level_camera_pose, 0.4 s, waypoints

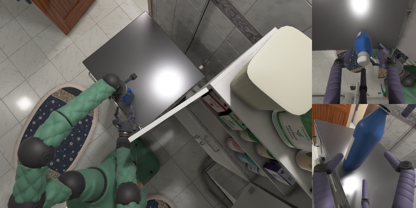R -168 1132 102, 6 21 98, 51 -85 15, 102. L -180 1005 169, 0 100 0, 92 0 -40, 66. Camera 2086, 0 99 11, 100 0 0
R458783276506521598551415515102 L455751292500600500592500460066

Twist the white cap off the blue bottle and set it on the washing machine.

L455751292500600500592500460017
